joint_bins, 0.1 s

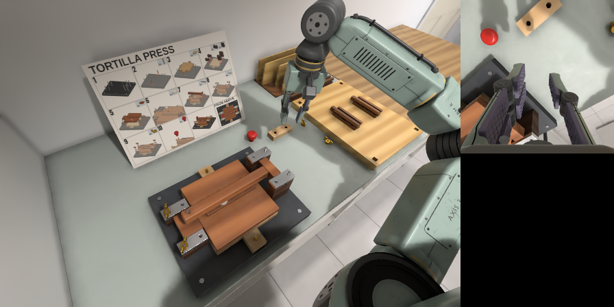R joints 64 109 -66 98 114 -109 63, 669 -84 1034, -1 1 -100, -34 -94 0, 31. Torso joints 597. Base. Camera 261 218 1444, 60 -19 -78, -26 -96 3

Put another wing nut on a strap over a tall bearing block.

127 129 122 113 124 129 108 65 128 128 128 128
